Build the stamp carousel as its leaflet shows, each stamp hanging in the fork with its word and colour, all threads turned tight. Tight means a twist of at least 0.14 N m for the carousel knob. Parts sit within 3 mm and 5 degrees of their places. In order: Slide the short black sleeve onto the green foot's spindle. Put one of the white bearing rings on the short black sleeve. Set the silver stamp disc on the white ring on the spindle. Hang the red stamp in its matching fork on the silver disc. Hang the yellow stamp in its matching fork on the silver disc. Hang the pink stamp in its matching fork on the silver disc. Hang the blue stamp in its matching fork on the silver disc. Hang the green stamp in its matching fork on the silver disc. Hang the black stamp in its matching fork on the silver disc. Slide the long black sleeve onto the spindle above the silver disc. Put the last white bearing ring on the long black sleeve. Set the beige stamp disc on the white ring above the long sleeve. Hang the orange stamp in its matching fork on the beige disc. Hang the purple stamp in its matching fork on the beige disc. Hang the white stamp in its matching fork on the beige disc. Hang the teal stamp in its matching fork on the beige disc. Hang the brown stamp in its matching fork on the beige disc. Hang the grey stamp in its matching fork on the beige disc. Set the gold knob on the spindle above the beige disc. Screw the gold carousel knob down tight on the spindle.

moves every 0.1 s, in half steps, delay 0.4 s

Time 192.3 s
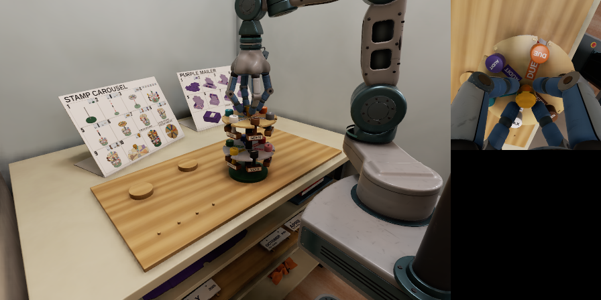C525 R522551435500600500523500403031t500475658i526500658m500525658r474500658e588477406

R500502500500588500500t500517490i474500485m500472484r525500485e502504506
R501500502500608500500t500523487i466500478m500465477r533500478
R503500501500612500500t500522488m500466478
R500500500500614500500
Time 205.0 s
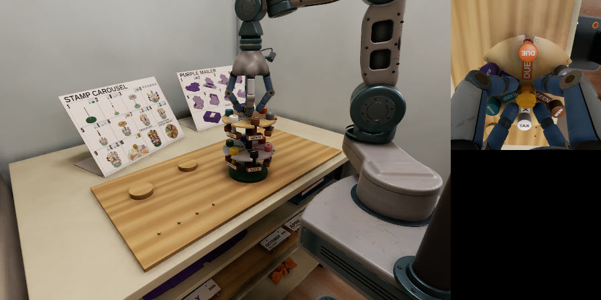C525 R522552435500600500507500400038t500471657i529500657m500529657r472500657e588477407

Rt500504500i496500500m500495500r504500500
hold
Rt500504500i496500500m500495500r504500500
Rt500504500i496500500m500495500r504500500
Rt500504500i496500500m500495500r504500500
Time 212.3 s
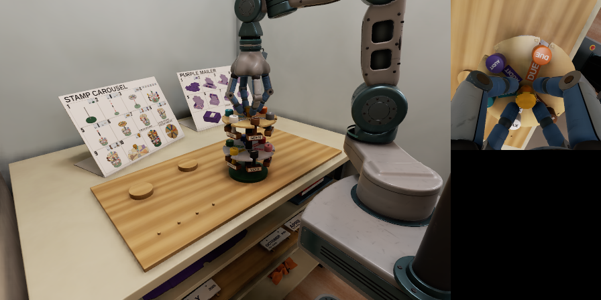C525 R522552435500600500527500404033t500474657i526500657m500526657r474500657e588477407

R500500500500546500500t500504499i495500498m500493497r505500498
R500502500500590500500t500512493i482500490m500479489r518500490e503504503
R500504500500610500500t500519488i471500482m500468481r529500482
R500502500500612500500t500521487i468500479m500466478r531500480
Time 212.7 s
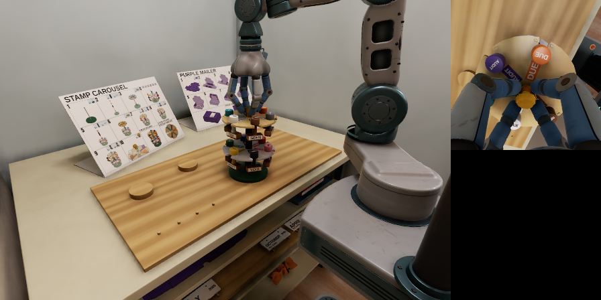C525 R522552435500600500526500403026t500478658i523500657m500523658r477500657e588477407

R500502500500614500500t500520489i470500481
R500502500500614500500m500467480r530500481
R500504500500614500500
R500504500500614500500
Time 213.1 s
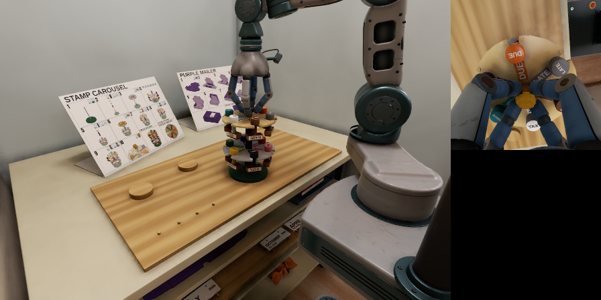C525 R522552435500600500462500408023t500479656i521500657m500521657r479500657e588478407

R500504500500614500500
R500504500500614500500
R500504500500614500500
R500504500498614501500
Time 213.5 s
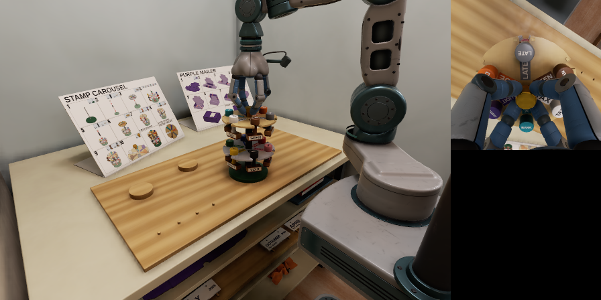C525 R522552435500600500405500468022t500480656i521500656m500521657r479500656e588477406

R501504502498612501500e498500505
R500504500499612498500
R501504502500614500500
R501504502500614500500
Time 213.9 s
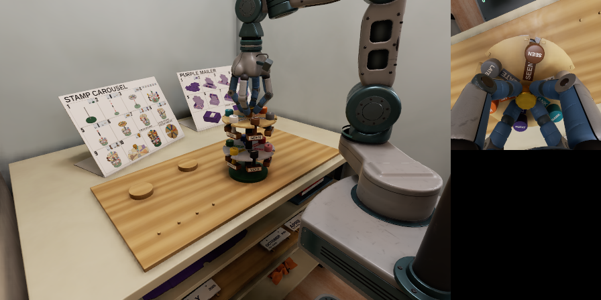C525 R522552435499600500414499551022t500480656i521500656m500521657r479500656e588477406

R501504502498614501500
R501504502498614501500
R500504500500614500500
R500504500500614500500e498500501
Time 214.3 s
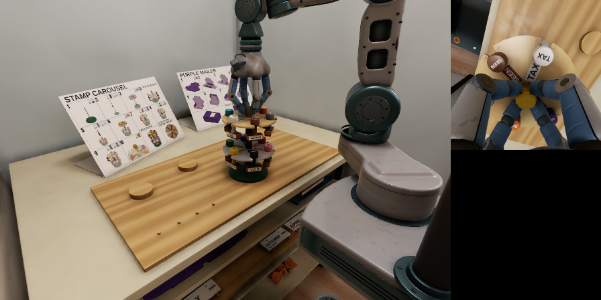C525 R522552435500600501481499598022t500480656i521500656m500521657r479500656e587477406

R501504502500614500500
R501504502498610501500
R501504502498594501500
R501504502500574500500
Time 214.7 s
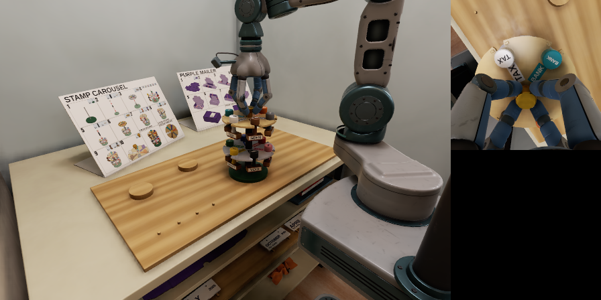C525 R522552435500600500562500579022t500480656i521500656m500521657r479500656e587476404

R500504500500556500500
R500504500500542500500
R500504500500528500500
R500504500500520500500
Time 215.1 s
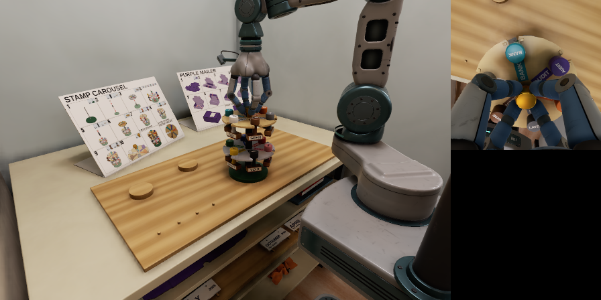C525 R522553435500600500597500523022t500479656i521500656m500521657r479500656e586476404

R500504500500514500500
hold
hold
Rt500515492i476501486m500475486r523501486
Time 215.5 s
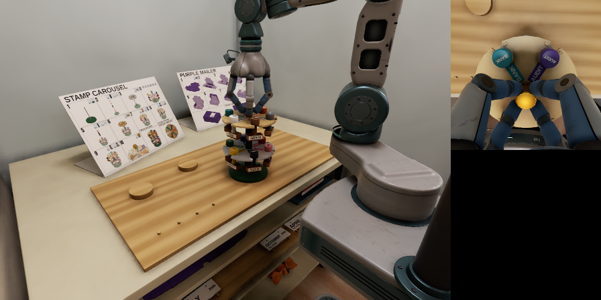C525 R522553435500600500600500492022t500480656i521500656m500521657r479500656e586476403

Rt500505498i492500496m500491496r508500496
Rt500499500i501500500m500501500r499500500
Rt500497500i503500500m500503500r497500500
Rt500495500i505500500m500505500r495500500
R501498502t500491500i508500500m500509500r491500500
R500474500t500493501r493500501
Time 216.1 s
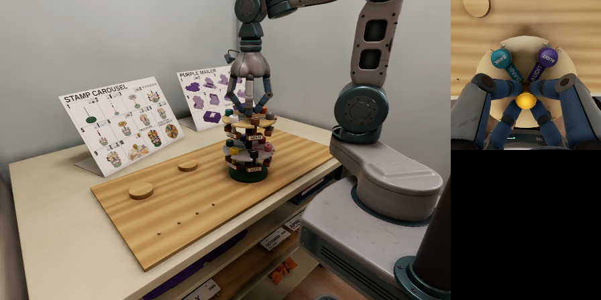C525 R522553435500600500599500490023t500479656i521500657m500521657r479500656e586476403

R502450499500496500500m500504500
R503438497500474500500
R505436496500450500500
R506448493500426500500i501500501
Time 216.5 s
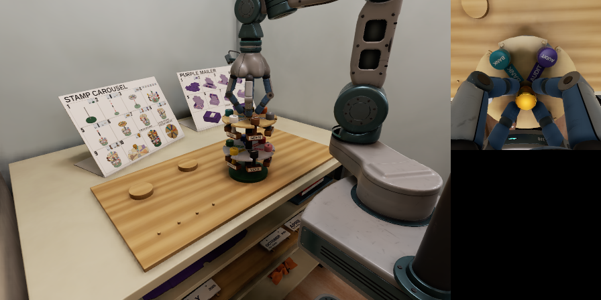C525 R522553435500600500599500487032t500475656i525500657m500526657r474500657e586476403

R509464490499408498500
R509474490499400498500
R509474490500400500500e514500508
R509476490502402499500e514500508
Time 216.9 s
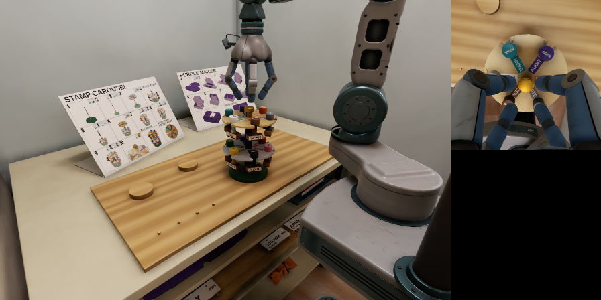C525 R523540435499600500600501506043t500469657i531500657m500531657r469500657e588476402

R510478492500404500500e511500502
R507478491500402500500
R509476488500404500500
R508478493500420500500
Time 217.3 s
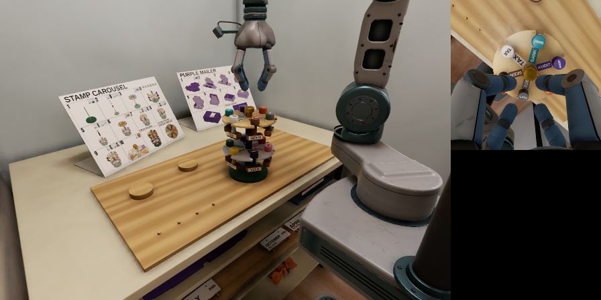C525 R525533433500600500571500571043t500469657i532500658m500531657r469500657e590476403

R507484495499442498500
R501492497499468498500
hold
hold
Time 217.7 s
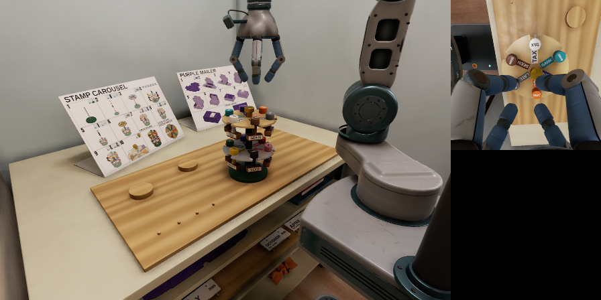C525 R527528431499600500506500600043t500469657i532500658m500531657r469500657e592476403

Rt500495500i504500500m500505500r495500500
Rt500483500i516500500m500517500r483500500
Rt500472500i527500500m500528500r472500500
Rt500466500i535500500m500535500r465500500
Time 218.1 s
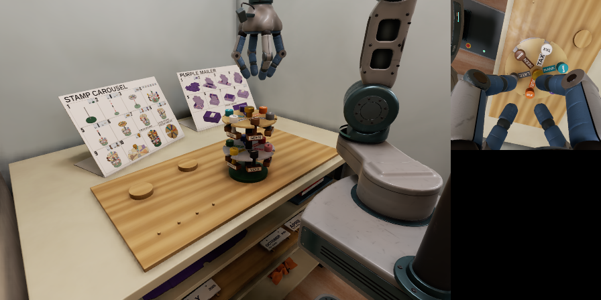C525 R527525430500600500478500598043t500469657i532500658m500531657r469500657e592476403

Rt500468500i538500499m500537500r462500500
Rt500467500i536500499m500536500r464500500
Rm500524499r476500499
Rt500488499i513500499
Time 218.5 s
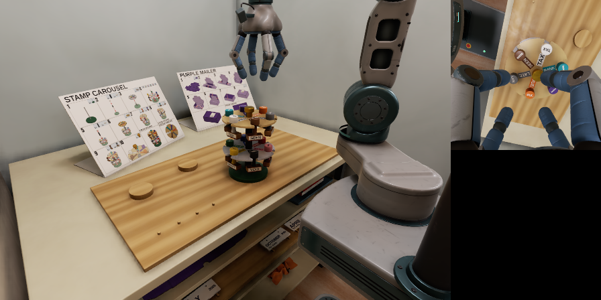C525 R527526430500600500478500598075t500452658i546500658m500546658r454500658e592476403

Rm500504499r496500499
hold
hold
hold
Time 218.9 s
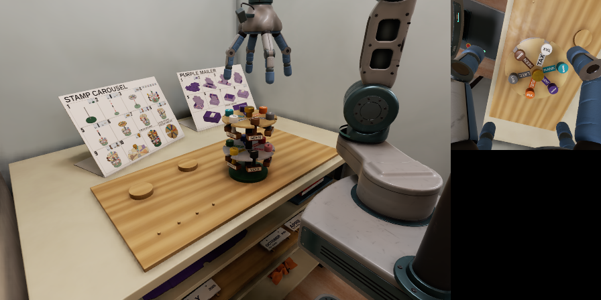C525 R527526430500600500478500598154t500413659i586500658m500586659r414500659e592476403

hold
hold
hold
hold
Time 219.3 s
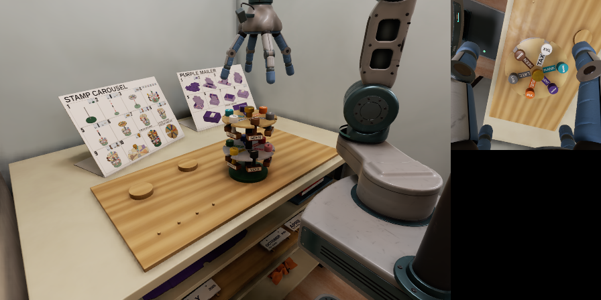C525 R527526430500600500478500598160t500406658i594500658m500594657r407500658e592476403

hold
hold
hold
hold
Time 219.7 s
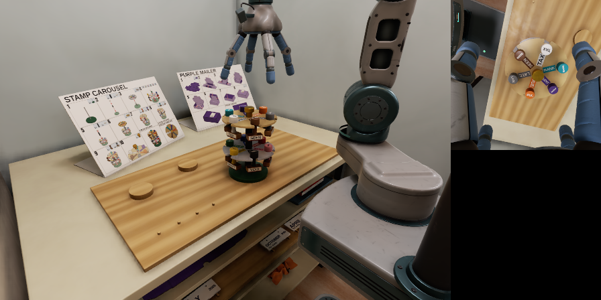C525 R527526430500600500478500598160t500406658i594500658m500594657r406500657e592476403

done
